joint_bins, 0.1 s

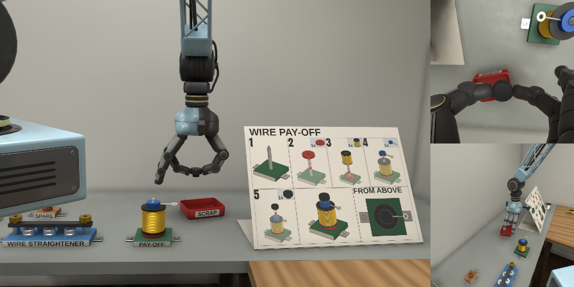R joints 3 41 26 112 -31 33 -96, 645 179 135, 1 0 -100, -77 64 -1, 28, tips 0 -27 157, 30 95 176, 0 25 160, -30 95 176. Torso joints 581. Base. Camera -61 -549 389, 72 67 -17, 69 -73 3

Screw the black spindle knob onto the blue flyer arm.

131 122 133 142 120 123 115 23 128 128 128 128 128 128 128 128 128 128 128 128 128 128 128 128
